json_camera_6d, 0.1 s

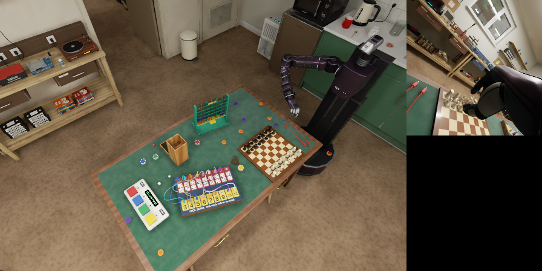R 658 -146 1664, 7 88 47, 30 43 -85, 12, tips 13 22 105, 13 57 105, 5 36 62, -8 33 56, -18 33 50. Base. Camera 1472, 0 -59 -81
{"arm": {"position": [0.658, -0.146, 1.664], "rotation": [0.950, -0.200, 0.238, 0.303, 0.431, -0.850], "gripper": 0.012, "thumb": [0.013, 0.022, 0.105], "index": [0.013, 0.057, 0.105], "middle": [0.005, 0.036, 0.062], "ring": [-0.008, 0.033, 0.056], "little": [-0.018, 0.033, 0.050]}, "base": [0.000, 0.000, 0.000]}

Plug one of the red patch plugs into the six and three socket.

{"arm": {"position": [0.674, -0.129, 1.670], "rotation": [0.884, -0.254, 0.393, 0.463, 0.358, -0.811], "gripper": 0.012, "thumb": [0.013, 0.022, 0.105], "index": [0.013, 0.057, 0.105], "middle": [0.005, 0.036, 0.063], "ring": [-0.008, 0.033, 0.056], "little": [-0.017, 0.033, 0.050]}, "base": [0.000, 0.000, 0.000]}
